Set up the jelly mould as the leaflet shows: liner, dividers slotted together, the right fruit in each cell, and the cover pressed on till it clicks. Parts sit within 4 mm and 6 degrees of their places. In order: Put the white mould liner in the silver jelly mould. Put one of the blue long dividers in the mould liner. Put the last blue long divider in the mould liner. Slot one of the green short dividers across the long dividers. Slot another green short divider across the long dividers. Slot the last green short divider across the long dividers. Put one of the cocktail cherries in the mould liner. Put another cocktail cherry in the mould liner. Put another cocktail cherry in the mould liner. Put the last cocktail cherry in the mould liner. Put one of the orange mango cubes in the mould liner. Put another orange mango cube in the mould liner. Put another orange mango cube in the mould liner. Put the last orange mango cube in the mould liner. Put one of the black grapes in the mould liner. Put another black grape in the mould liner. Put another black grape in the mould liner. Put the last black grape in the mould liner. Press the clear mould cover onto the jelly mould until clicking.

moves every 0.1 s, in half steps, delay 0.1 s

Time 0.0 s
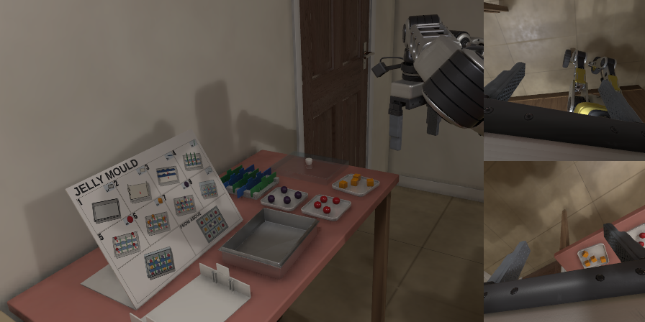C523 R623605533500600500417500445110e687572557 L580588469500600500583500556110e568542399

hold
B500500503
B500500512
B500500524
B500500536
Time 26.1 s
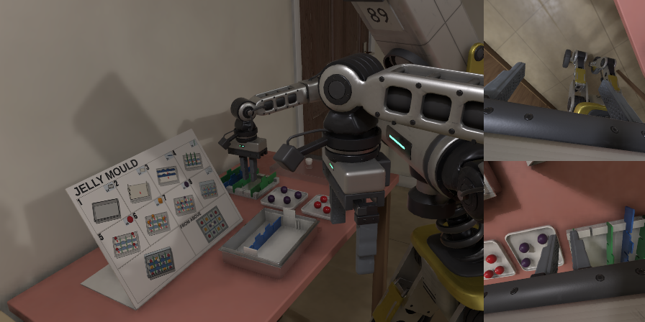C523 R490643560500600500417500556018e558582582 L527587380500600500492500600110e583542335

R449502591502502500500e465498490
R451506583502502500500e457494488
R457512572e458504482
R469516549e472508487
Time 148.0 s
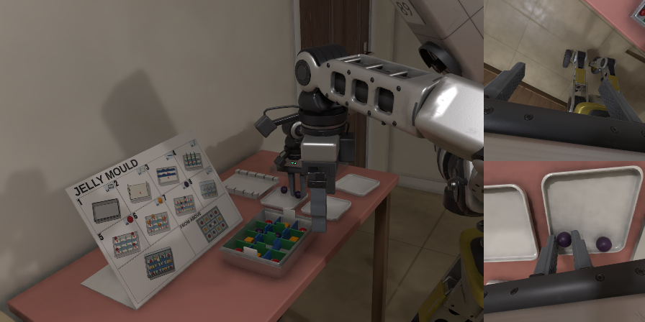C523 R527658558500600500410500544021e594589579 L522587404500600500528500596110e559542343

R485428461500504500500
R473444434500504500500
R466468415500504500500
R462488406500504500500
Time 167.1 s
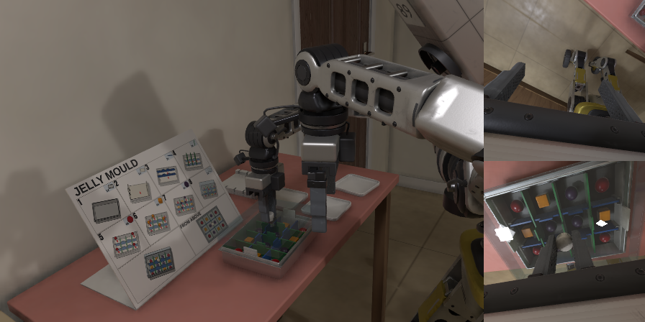C523 R502642495502600496554502584023e552586549 L522587404500600500528500596110e559542343

hold
hold
hold
R502500498
R502504498502498500500
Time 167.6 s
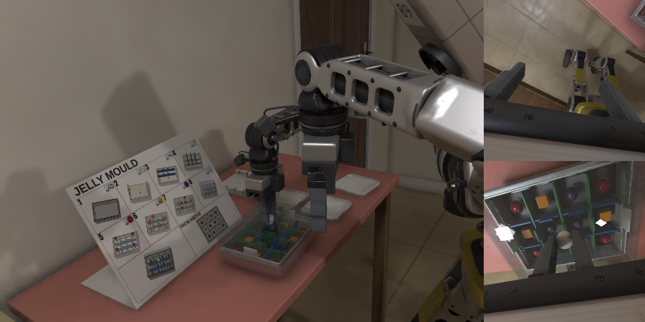C523 R502643495502600496554502584023e552586548 L522587404500600500528500596110e559542343

R500506498
R501504494
R501504494
R503506494
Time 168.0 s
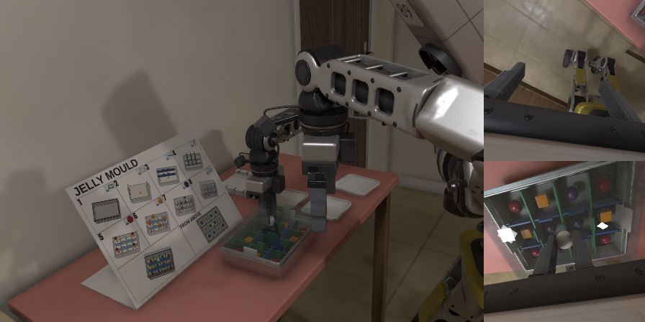C523 R502643495502600498553501585023e552586548 L522587404500600500528500596110e559542343

R500506498502500500500
R500506498504500501500
R500508500
R500512500502500500500
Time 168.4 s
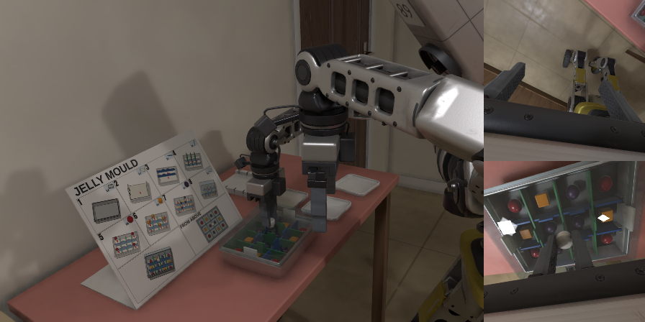C523 R502644494501600499553500585023e551586547 L522587404500600500528500596110e559542343

R500518500
R500522500
R500526500
R498500500
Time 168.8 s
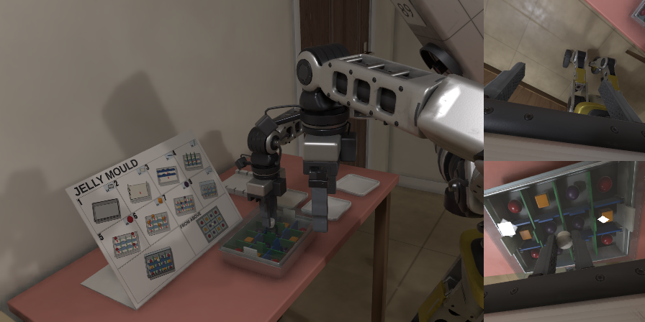C523 R502645494500600500553500585023e551586547 L523587404500600500528500596110e559542343

hold
hold
hold
hold
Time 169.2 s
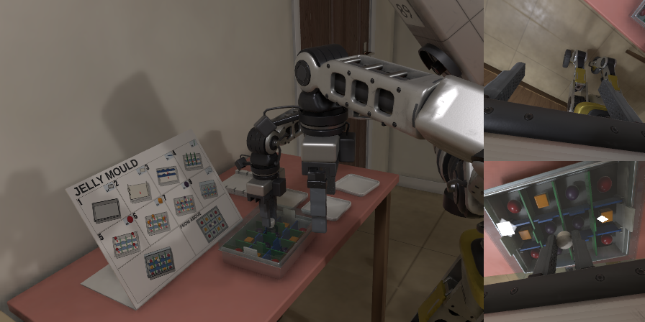C523 R502645494501600500553500585023e551586547 L522587404500600500528500596110e559542343

hold
R500500500
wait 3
R500500500500500500523
hold
hold
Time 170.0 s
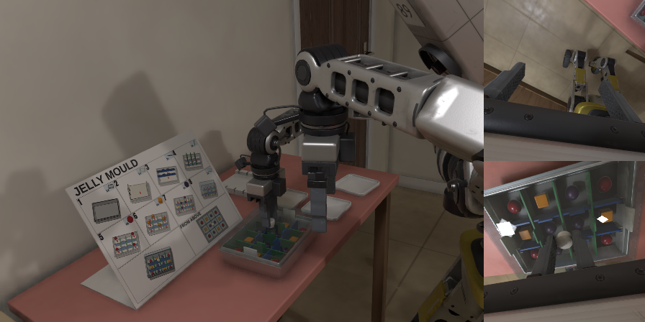C523 R502645494501600500553500585040e551586547 L522587404500600500528500596110e559542343

hold
R500498500
R500480500
R500456500500500500534
R502434498
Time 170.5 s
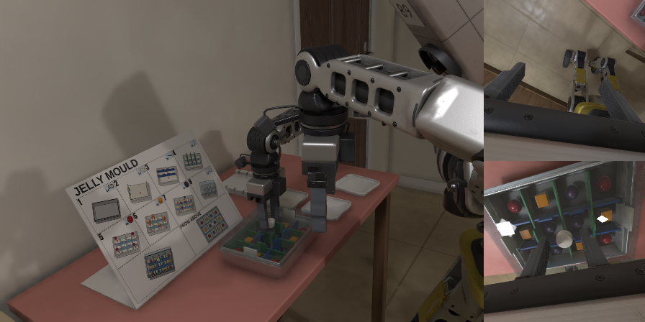C523 R502643494501600500553500585046e551586547 L522587404500600500528500596110e559542343

R509420495
R520416491
R533420486
R546440482
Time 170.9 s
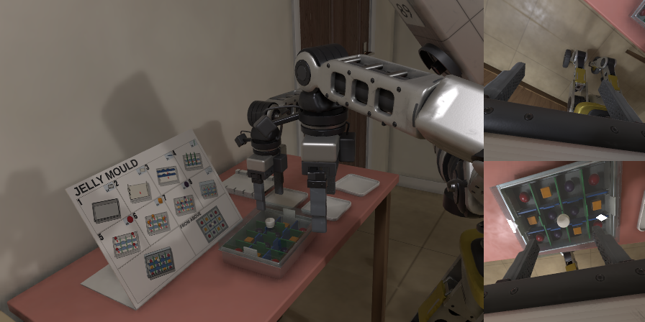C523 R505627493501600500553500585080e551578548 L522587404500600500528500596110e559542343

R553464479
R544484483
R528494489
R515498495
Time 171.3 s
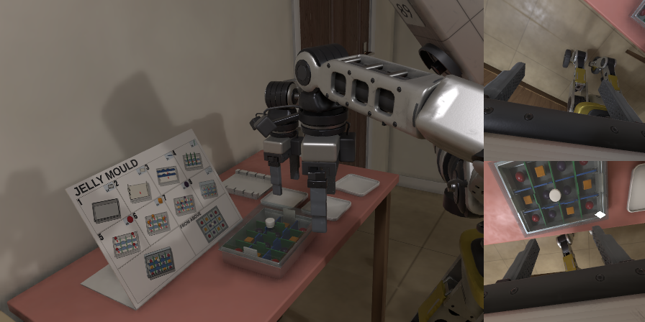C523 R515617489500600500553500585080e553573549 L522587404500600500528500596110e559542343

R504500499
hold
hold
hold
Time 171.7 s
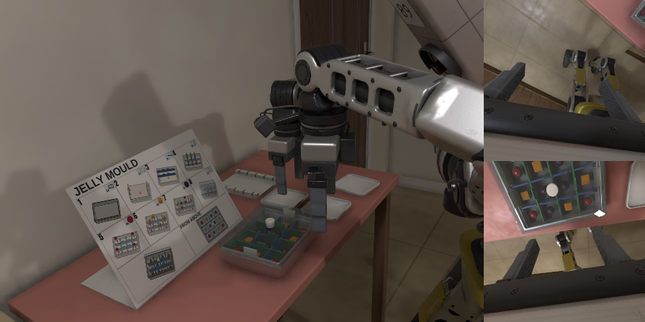C523 R516617489501600500553500585080e553573550 L522587404500600500528500596110e559542343

hold
hold
hold
hold
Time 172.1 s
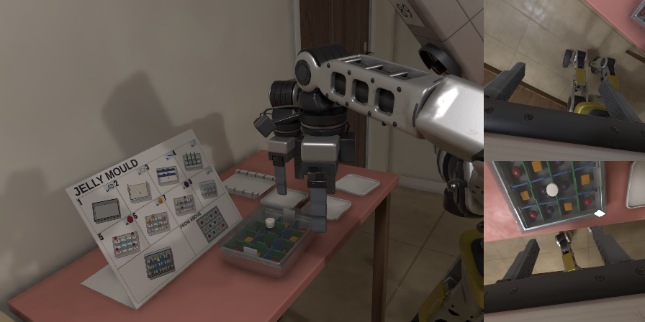C523 R516617489501600500553500585080e553573550 L522587404500600500528500596110e559542343

hold
hold
hold
hold
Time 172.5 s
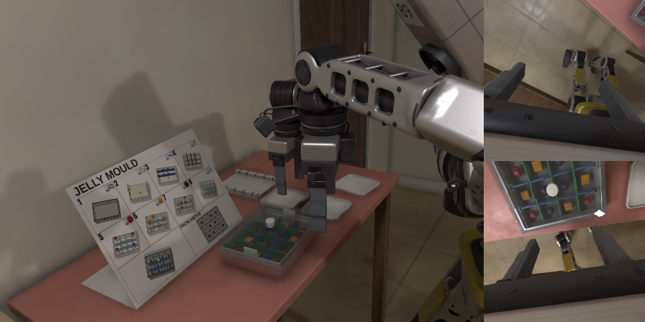C523 R516617489501600500553500585080e553573550 L522587404500600500528500596110e559542343

done
